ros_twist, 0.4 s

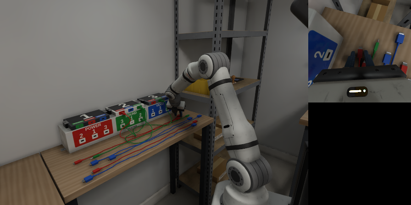R 481 -460 19, 4 -55 -83, -100 -4 -3, 28. Camera 94 611 481, 44 -84 -31, -89 -45 -5

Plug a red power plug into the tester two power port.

twist: {linear: {x: 0.001, y: 0.000, z: -0.007}, angular: {x: 0.00, y: 0.00, z: 0.00}}
gripper: {position: 0.000}
